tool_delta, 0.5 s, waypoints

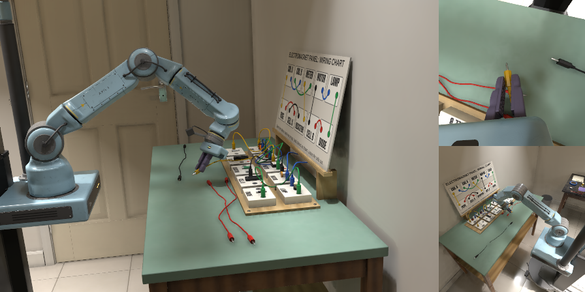R -90 438 1419, -51 78 -35, -58 -1 81, 11. Base. Camera 1304, -1 25 97, 100 6 0

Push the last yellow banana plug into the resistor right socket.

R463456421501431501489
